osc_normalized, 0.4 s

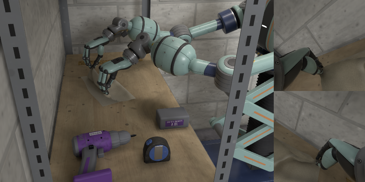R 810 -129 59, 20 21 -96, 96 17 24, 0, tips 15 39 123, 20 53 125, 4 51 124, -13 49 122. L 770 97 59, 29 6 -96, -90 -33 -29, 0, tips 15 -41 126, 22 -50 125, 4 -48 126, -12 -47 122. Camera 803 1014 534, -15 -87 -47, -99 16 0

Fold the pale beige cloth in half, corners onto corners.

[0.015, -0.010, 0.054, 0.000, 0.000, 0.000, 1.00, 0.000, 0.000, 0.000, 0.000, 0.000, 0.000, 0.000, 0.000, 0.000, 0.000, 0.000, 0.000, -0.030, -0.005, 0.109, 0.000, 0.000, 0.000, 1.00, 0.000, 0.000, 0.000, 0.000, 0.000, 0.000, 0.000, 0.000, 0.000, 0.000, 0.000, 0.000]
